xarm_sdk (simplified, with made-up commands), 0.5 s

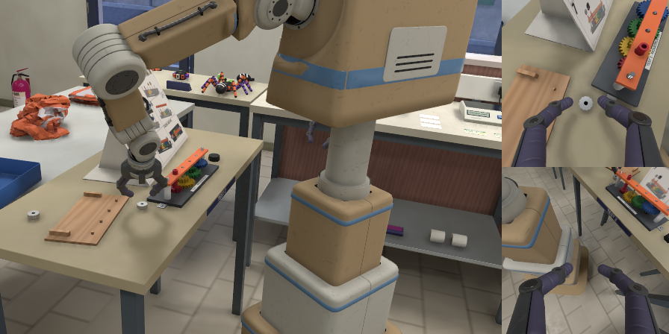R 225 -140 131, -4 64 -77, 100 6 -1, 38, tips 0 -27 146, 0 27 146. L 333 369 47, 50 -24 -83, -42 -91 1, 38, tips 0 27 146, 0 -27 147. Base. Camera -659 856 594, 70 -59 -39, -62 -78 7
right.set_servo_cartesian([224.5, -139.9, 130.7, -179.6, -39.7, 93.2])
right.set_gripper_position(255)
right.move_thumb(0.0, -27.3, 146.1)
right.move_index(0.0, 27.1, 146.4)
left.set_servo_cartesian([333.3, 369.5, 47.4, 179.5, -34.0, -24.8])
left.set_gripper_position(253)
left.move_thumb(0.0, 27.2, 146.4)
left.move_index(0.0, -27.0, 147.1)
base.move(0.0, 0.0, 0.0)

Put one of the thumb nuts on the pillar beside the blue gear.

right.set_gripper_position(256)
right.move_thumb(0.0, -27.3, 146.5)
right.move_index(0.0, 27.3, 146.4)
left.set_servo_cartesian([333.0, 368.5, 41.0, 180.0, -34.2, -24.6])
left.move_index(0.0, -26.9, 147.1)
